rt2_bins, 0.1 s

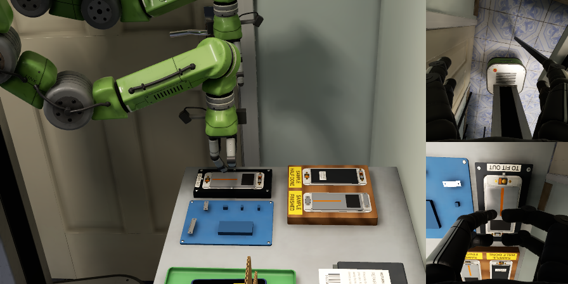R 479 -168 67, 0 0 -100, 15 99 0, 5, tips 2 -7 149, 18 13 116, -18 13 116, -18 -13 116. L 528 115 168, 0 0 -100, 0 -100 0, 126, tips 18 74 147, 18 -74 147, -18 -74 147, -18 74 147. Camera 406 -1282 780, 4 86 -51, 99 -9 -8

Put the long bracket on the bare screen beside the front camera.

0 128 128 128 128 128 128 49 132 112 123 128 142 130 128 142 130 128 114 130 128 128 128 128 128 128 0 128 128 128 128 128 128 128 128 128 128 128 128
